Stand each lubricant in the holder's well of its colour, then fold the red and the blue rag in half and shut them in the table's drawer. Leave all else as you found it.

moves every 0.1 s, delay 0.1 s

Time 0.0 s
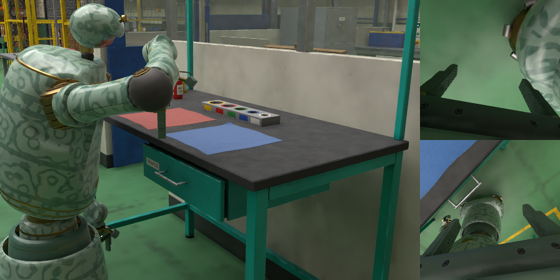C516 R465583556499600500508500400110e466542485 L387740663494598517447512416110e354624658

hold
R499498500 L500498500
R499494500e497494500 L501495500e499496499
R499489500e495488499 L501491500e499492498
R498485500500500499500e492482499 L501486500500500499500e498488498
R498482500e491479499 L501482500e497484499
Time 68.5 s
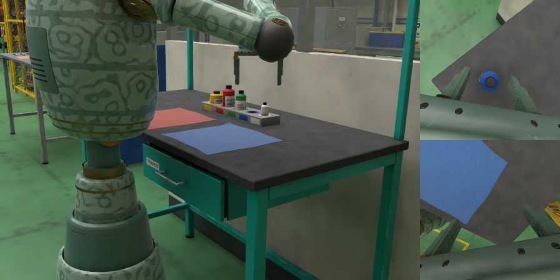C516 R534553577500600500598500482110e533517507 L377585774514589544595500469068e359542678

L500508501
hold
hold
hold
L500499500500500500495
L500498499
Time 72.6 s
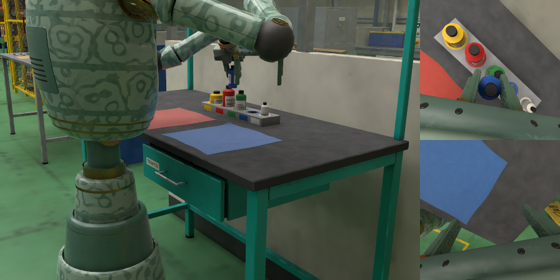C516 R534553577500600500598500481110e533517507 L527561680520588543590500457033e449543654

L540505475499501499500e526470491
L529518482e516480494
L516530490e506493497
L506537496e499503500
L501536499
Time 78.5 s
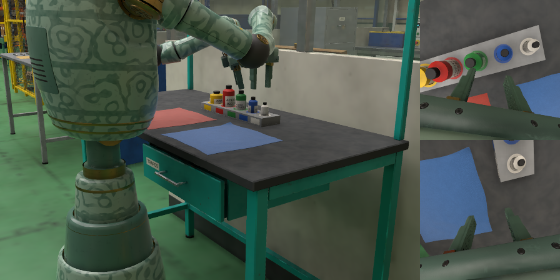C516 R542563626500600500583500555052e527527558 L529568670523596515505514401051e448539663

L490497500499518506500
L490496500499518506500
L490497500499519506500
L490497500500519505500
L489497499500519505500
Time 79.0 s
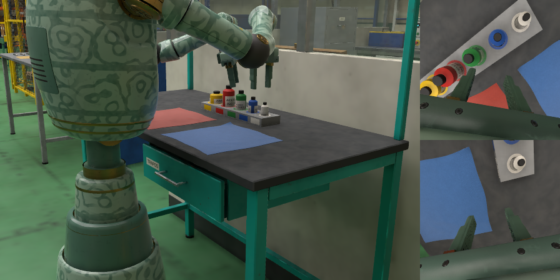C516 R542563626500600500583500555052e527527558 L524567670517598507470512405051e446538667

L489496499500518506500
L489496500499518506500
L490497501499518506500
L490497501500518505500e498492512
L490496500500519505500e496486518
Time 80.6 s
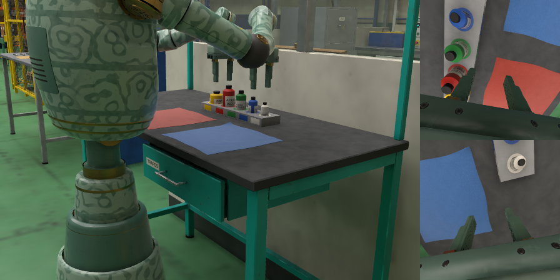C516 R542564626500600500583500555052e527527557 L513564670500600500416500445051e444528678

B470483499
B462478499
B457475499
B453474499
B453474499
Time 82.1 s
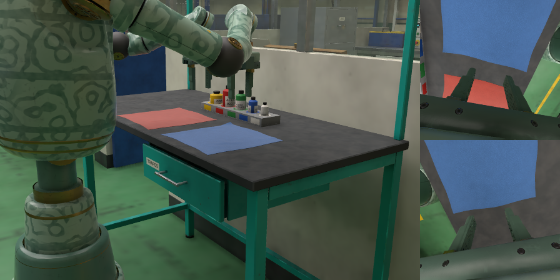C516 R521563582500600500584500555052e506527513 L492564627500600500416500445051e423528635

hold
hold
R500505500 L500505500
R499512498 L500512498
R499524497 L500524497
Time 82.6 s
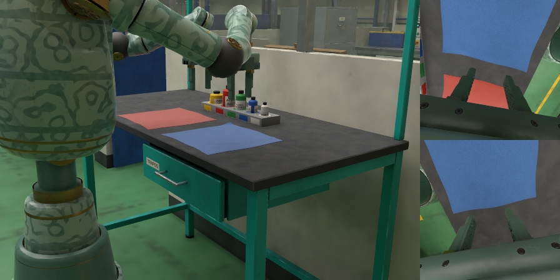C516 R521565582500600500584500555052e505528513 L492565627500600500416500445051e423529635

R499534496500501500500 L500534496
R499543496 L500543496500501500500
R499545496 L500545496
R499544496 L500544496
R499540496 L500540496
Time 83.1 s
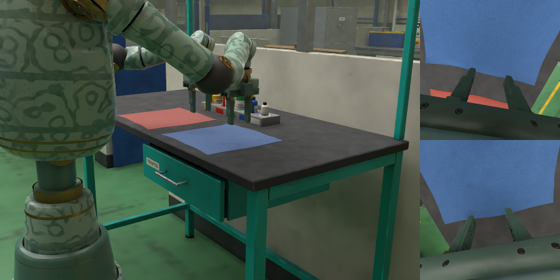C516 R520585580500600500584500554052e500537511 L492585625499600500416499446051e421538629

R499533497500501500500 L500533497500501499500
R499526498 L500526498
R499518499 L499519500
R500512500 L500512500
R500506500 L500506500
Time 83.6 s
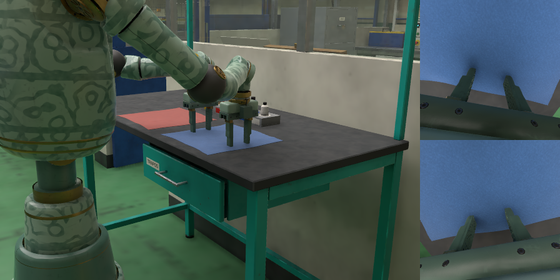C516 R520599579499600500585501553052e495542511 L492600624500600500415500447050e420542624

hold
hold
hold
hold
R500503499500500500490 L500503500500500500490
R500503499500500500490 L499502500500500500490
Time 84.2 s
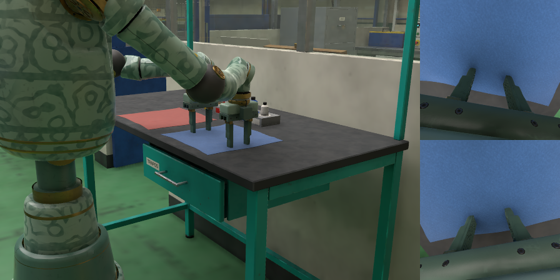C516 R520600579500600500585500553050e495542511 L492600624500600500415500447050e420542624

R501503499500500500490 L499502500500500500490
R501503499500500500490 L500502501500499500490
R501503499500500499490 L500502501500499500490
R501503499500500499490 L500502501500500500490
R501503499500500500490 L500502501500500500490
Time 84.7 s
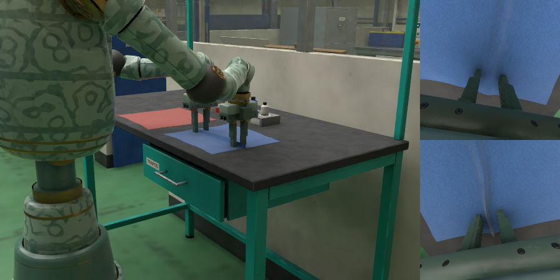C516 R520600579500600500584500554024e495542511 L492600624500600500415500447022e420542624

R501503500500500500490 L500502500500500500490
R501503500500501500492 L500502500500500500490
R501503499500501500492 L500502500500500500494
R501503499500500500500 L500502501500500500494
L500502501500500500495
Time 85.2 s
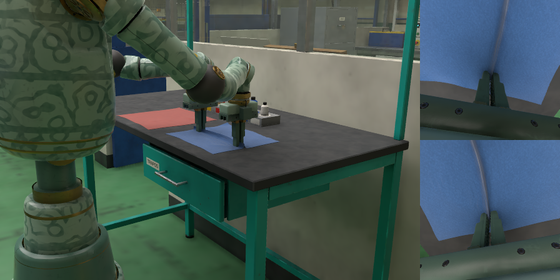C516 R520600579500600500585500553005e495543511 L492600624500600500415500447004e420542624

R501501500 L500501501
R501495500 L500495500
R501486500500500500495 L500485500
R502470500 L501470501
R503457502501500499500 L502458502
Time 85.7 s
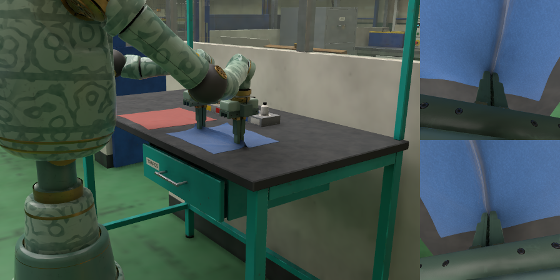C516 R520596579500600500584501553002e496542511 L492596624500600500415500447002e420542625

R507451505501500498500 L506451505501499499500
R513450509501499498500 L511450509502499498500
R519450513502499497500e511476515 L517450512502499497500
R522451515503499496500 L521451514503499496500
R523453516503499495500 L522452516504499495500
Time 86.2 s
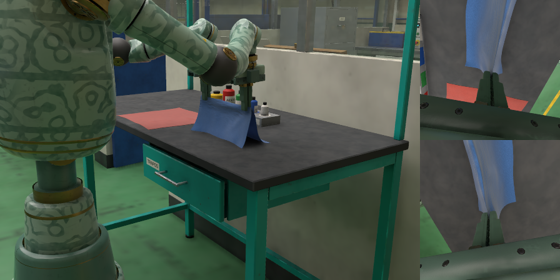C516 R527571584504600503584495554002e502532514 L498570628504600502416505446002e425533630

R522459515503499494500 L520459514504498494500
R509486507505499493500 L507487506505499493500e499501500
R496516497506499492500 L494517496506499492500
R486533489505499492500 L484534488505500492500
R481534486505500493500 L480535486505500493500
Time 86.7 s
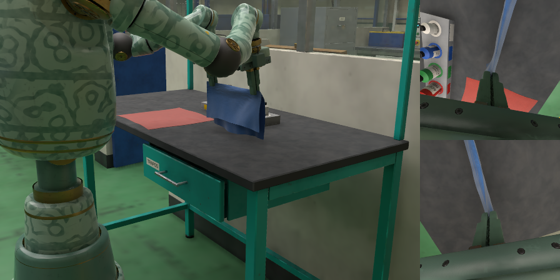C516 R532564587515598510581481555002e504528516 L503563631516598511419519445002e427529631

R478532485505500493500 L478533485505500494500
R478530484505500493500 L477530484505500494500
R477528483504500493500 L477527483504500493500
R477526483505500493500 L476525484504500493500
R476525483505500493500 L476525484505500493500
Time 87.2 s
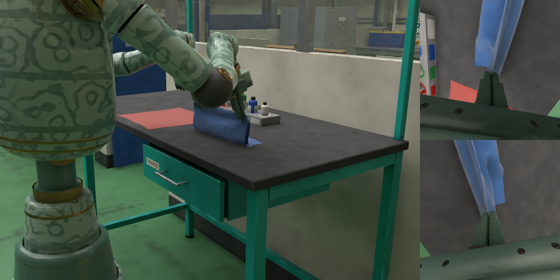C516 R520580579528594519578466553002e499543500 L491579623528594519422534447002e410545631

R477525483505500493500 L476525484505500493500
R477524483504500493500 L477524483505500494500
R476523483504500494500 L477523483504500494500
R476519483503500495500 L476520484504500495500
R477516484502500496500 L476516484503500496500
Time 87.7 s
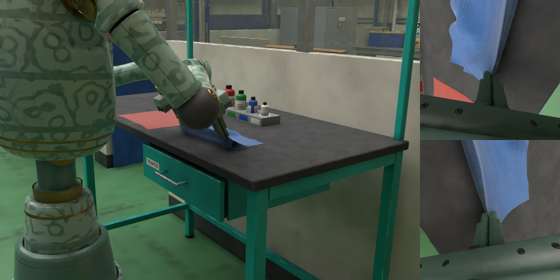C516 R508592571539588526573453549002e491551485 L479592615539588526427547451002e393554630

R481511486 L480510486
R485507489501500499516 L485507490500500500516
R492502494 L492503494
L496500497500500500500
R499499500 L499499499
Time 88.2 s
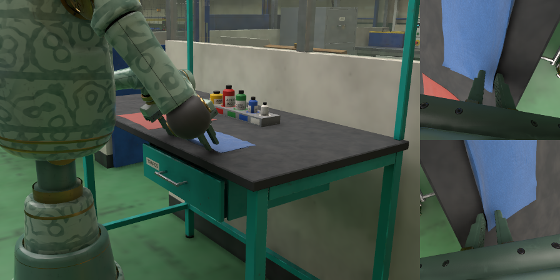C516 R500596565542586528572450548018e486555478 L471596609542587528428550452018e385557628

R499499499 L499499500
R496494497 L497494498
R495487496499500501505 L496486496500500501505
R500476498497500504500 L501476498498500504500
R509469501495501507509 L510469502495500508509
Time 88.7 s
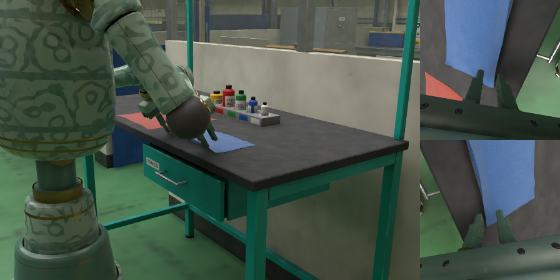C516 R498592564540587527572451549023e486555478 L469592608541587527428549452023e384557628

R524470508492501511500 L525470510492501512500
R535475514490501514509 L536474515490501514509
R540476518489501516500 L542476518489501515500
R540476518489501516508 L542476518490501515508
R538475517490501515500 L539476517490501515500
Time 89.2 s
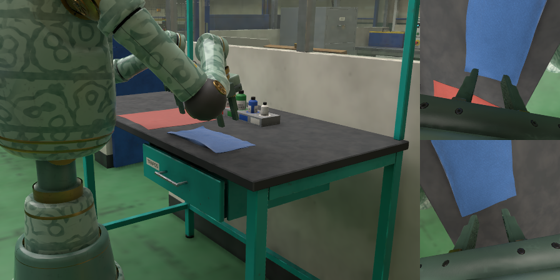C516 R514578570519597512582477553049e495548492 L485578615519597512418523447049e406551625

R534477515491501514503 L535477516491500513503
R525483511494501511500 L527482512493500510500
R516489507496500507500 L517489507496500506500
R507495502 L507495503498500502500
hold
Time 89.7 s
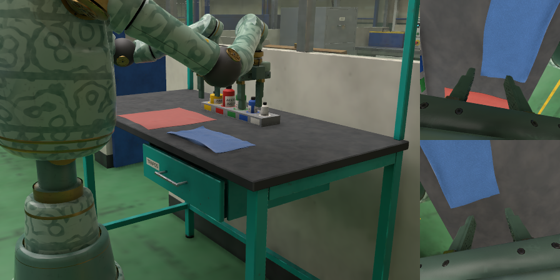C516 R528569576500600500584501554052e504532509 L500569620500600500416500446052e429533623

hold
hold
hold
hold
B500502500
B500507500
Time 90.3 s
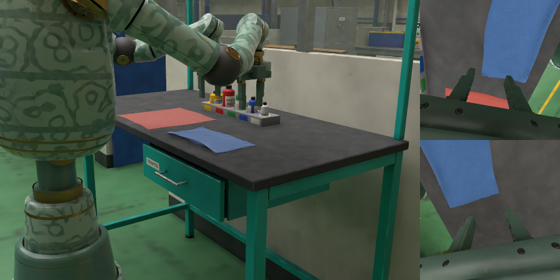C516 R528569576500600500584500554052e504532509 L500569621500600500416500446052e430532623

B499515500
B499523500
B499531500
B499538500
B498544500
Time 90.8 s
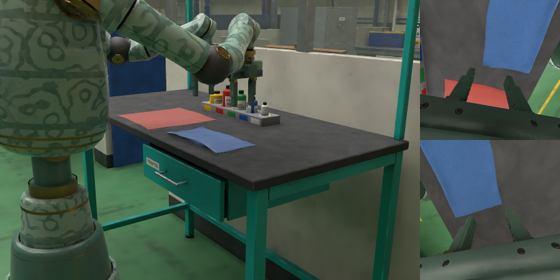C516 R522569584500600500584500554052e499532517 L494569629500600500416500446052e424532630

B498550500
B498554500
B498558500
B498560500
B498561499
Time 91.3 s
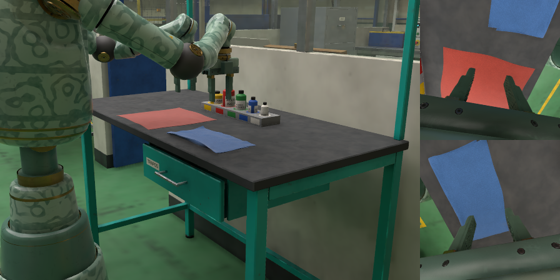C516 R505570607500600500584500554052e483532538 L477569652500600500416500446052e409532652

B498561499
B498561500
B498559500
B498556500
L500499499 B498552500
